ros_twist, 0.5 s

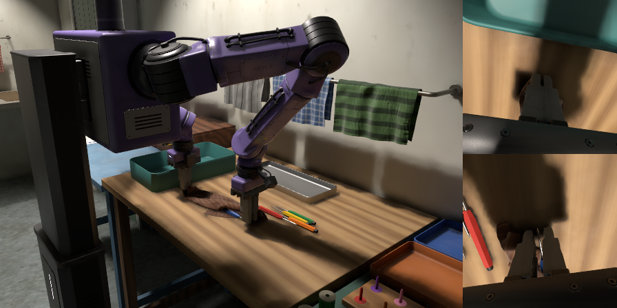R 313 -191 24, 0 0 -100, -99 -13 0, 14. L 283 90 35, 1 0 -100, 100 -1 1, 2. Base. Camera -330 -939 536, 58 75 -32, 79 -62 -1

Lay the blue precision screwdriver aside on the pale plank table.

right_twist: {linear: {x: 0.002, y: 0.002, z: -0.009}, angular: {x: 0.00, y: 0.00, z: 0.00}}
right_gripper: {position: 0.008}
left_twist: {linear: {x: 0.000, y: 0.000, z: 0.000}, angular: {x: 0.00, y: 0.00, z: 0.00}}
left_gripper: {position: 0.003}
cmd_vel: {linear: {x: 0.000, y: 0.000}, angular: {z: 0.000}}
